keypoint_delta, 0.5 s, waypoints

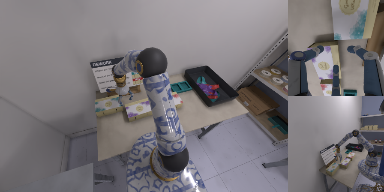R -143 640 476, 0 100 -6, 29 5 95, 69, tips 0 -44 146, 37 21 147, -36 21 147. Base. Camera 774, 0 78 62, 100 0 0

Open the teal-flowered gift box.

R372498541543496510463500466t500513499i487493498m513493498 B500500500
